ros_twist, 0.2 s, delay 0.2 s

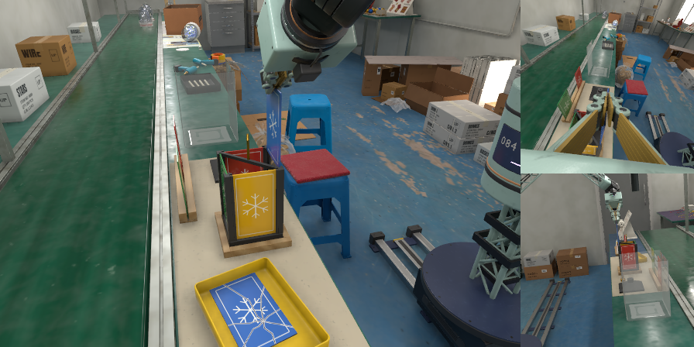R 874 57 357, 0 -82 -57, -100 0 0, 1. Base. Camera 1063 739 551, -20 -85 -49, -97 24 -2

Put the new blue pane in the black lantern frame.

twist: {linear: {x: 0.002, y: -0.001, z: -0.130}, angular: {x: 0.00, y: 0.00, z: 0.00}}
gripper: {position: 0.000}
cmd_vel: {linear: {x: 0.000, y: 0.000}, angular: {z: 0.00}}
